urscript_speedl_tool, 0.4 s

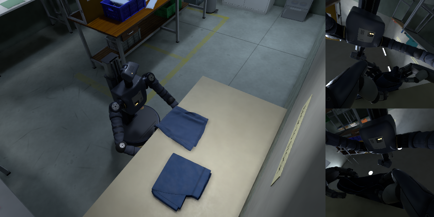R -103 1466 998, 59 -62 52, -78 -25 57, 1, tips 17 42 123, 23 58 126, 4 58 125, -12 52 122, -27 53 109. L -36 1486 1082, -39 -56 -73, 79 21 -58, 53, tips 15 -14 124, 21 -81 125, 4 -82 125, -13 -82 122, -28 -83 110. Base. Camera 2147, -5 77 64, 100 7 0

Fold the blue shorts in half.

speedl(in_tool([0.000, 0.000, 0.000, 0.00, 0.00, 0.00]), a=5) # right
rq_move(255) # right
set_thumb([0.000, 0.000, 0.000]) # right
set_index([0.000, 0.000, 0.000]) # right
set_middle([0.000, 0.000, 0.000]) # right
set_ring([0.000, 0.000, 0.000]) # right
set_little([0.000, 0.000, 0.000]) # right
speedl(in_tool([0.000, 0.000, 0.000, 0.00, 0.00, 0.00]), a=5) # left
rq_move(138) # left
set_thumb([0.000, -0.011, 0.000]) # left
set_index([0.000, 0.011, 0.000]) # left
set_middle([0.000, 0.008, 0.000]) # left
set_ring([0.000, 0.011, 0.000]) # left
set_little([0.001, 0.009, -0.001]) # left
set_base([0.000, 0.000, 0.000])
